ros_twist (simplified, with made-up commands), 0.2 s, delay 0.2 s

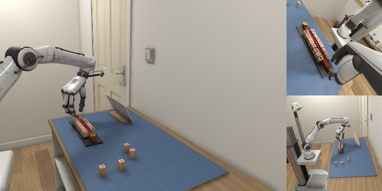R 496 314 81, 0 1 -100, -80 -61 -1, 41, tips 21 35 176, 34 98 178, 9 98 178, -14 57 88, -30 55 80. Base. Camera 344 -891 489, 41 87 -26, 91 -42 3

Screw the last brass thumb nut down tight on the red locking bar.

twist: {linear: {x: -0.002, y: -0.001, z: 0.004}, angular: {x: 0.02, y: 0.00, z: 1.88}}
gripper: {position: 0.041}
thumb: {thumb_x: 0.000, thumb_y: 0.000, thumb_z: 0.000}
index: {index_x: 0.000, index_y: 0.000, index_z: 0.000}
middle: {middle_x: 0.000, middle_y: 0.000, middle_z: 0.000}
ring: {ring_x: 0.000, ring_y: 0.000, ring_z: 0.007}
little: {little_x: -0.002, little_y: 0.005, little_z: 0.009}
cmd_vel: {linear: {x: 0.000, y: 0.000}, angular: {z: 0.00}}
